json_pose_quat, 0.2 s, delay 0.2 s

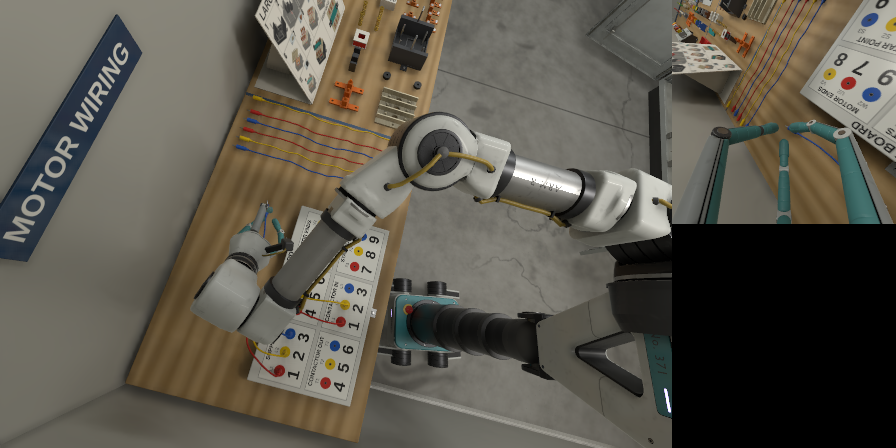R 658 -244 140, -7 -65 -76, 8 75 -66, 20, tips 0 -16 200, 14 8 200, -15 9 200. Base. Camera 565 -60 847, -10 -25 -96, -99 -7 12
{"arm": {"position": [0.658, -0.244, 0.140], "rotation": [0.019, -0.052, -0.935, 0.349], "gripper": 0.020, "thumb": [0.000, -0.016, 0.200], "index": [0.014, 0.008, 0.200], "middle": [-0.015, 0.009, 0.200]}, "base": [0.000, 0.000, 0.000]}

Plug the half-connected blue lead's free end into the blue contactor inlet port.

{"arm": {"position": [0.672, -0.271, 0.050], "rotation": [-0.010, 0.023, -0.907, 0.421], "index": [0.014, 0.008, 0.199]}}
